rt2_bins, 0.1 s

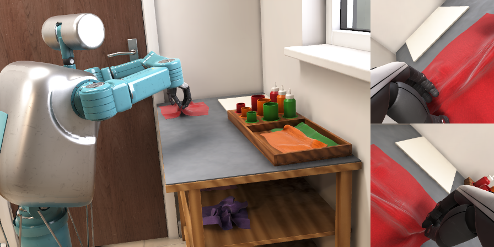R 656 23 46, 0 0 -100, 81 -58 0, 0, tips 12 45 122, 21 51 124, 4 55 125. L 764 181 17, -1 0 -100, -81 58 0, 36, tips 15 -21 124, 22 -72 126, 4 -72 125. Base. Camera -352 -1283 442, 59 76 -28, 77 -63 -9

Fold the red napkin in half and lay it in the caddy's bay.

0 128 128 128 128 128 128 255 128 128 128 128 128 128 128 128 128 128 128 127 128 128 128 158 128 128 128 128 128 128 128 128 128 128 128 128
